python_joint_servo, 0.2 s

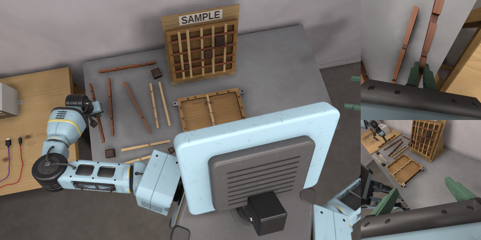R joints 78 46 -30 69 -69 102 -57, 531 -314 351, 5 82 -58, 100 -9 -3, 110. L joints 79 112 -99 97 -85 61 -161, 173 682 68, 1 1 -100, -59 81 0, 11. Torso joints 508. Base. Camera 59 201 1113, 21 7 -98, 32 -95 0
right.servo_j([1.361, 0.799, -0.529, 1.196, -1.206, 1.775, -0.998])
right.gripper.move(0.110)
left.servo_j([1.380, 1.955, -1.720, 1.686, -1.483, 1.060, -2.813])
left.gripper.move(0.011)
torso.move(0.508)
base.move(0.000, 0.000, 0.000)

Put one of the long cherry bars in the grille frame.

right.servo_j([1.362, 0.798, -0.530, 1.195, -1.207, 1.775, -0.998])
left.servo_j([1.346, 1.986, -1.625, 1.872, -1.528, 1.116, -2.520])
left.gripper.move(0.000)
